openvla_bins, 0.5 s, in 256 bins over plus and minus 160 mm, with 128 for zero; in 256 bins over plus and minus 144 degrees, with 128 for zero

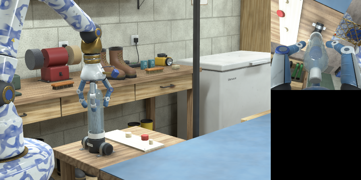R -141 52 1533, 4 98 20, -86 13 -50, 64, tips 0 -40 147, 34 20 147, -34 20 147. Base. Camera 515, -2 -98 -19

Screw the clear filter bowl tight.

128 130 128 128 127 128 70 128 134 127 123 125 127 135 124 127 128 128 128
